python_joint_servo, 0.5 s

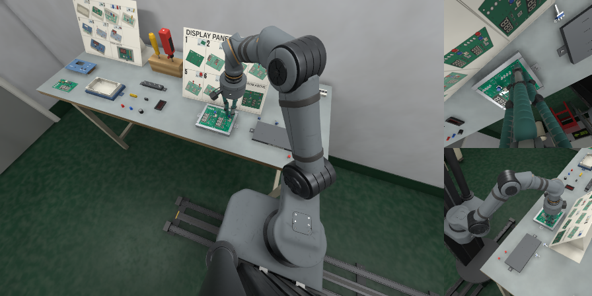R joints -4 -45 33 87 -19 71 23, 485 318 40, 0 0 -100, 11 -99 0, 20. Torso joints 621. Base. Camera 1 190 635, 44 15 -88, 33 -94 0
arm.servo_j([-0.071, -0.779, 0.576, 1.512, -0.340, 1.233, 0.402])
arm.gripper.move(0.020)
torso.move(0.621)
base.move(0.000, 0.000, 0.000)

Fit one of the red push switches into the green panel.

arm.servo_j([-0.078, -0.771, 0.562, 1.500, -0.351, 1.264, 0.390])
